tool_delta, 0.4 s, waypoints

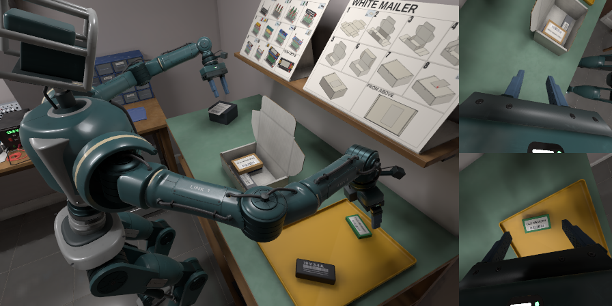R 345 607 488, 28 96 5, 18 0 -98, 103. L -69 464 1043, 28 84 -45, -76 -9 -64, 45. Base. Camera 703, -5 61 79, 100 8 0

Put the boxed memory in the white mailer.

R480500572 B500500500
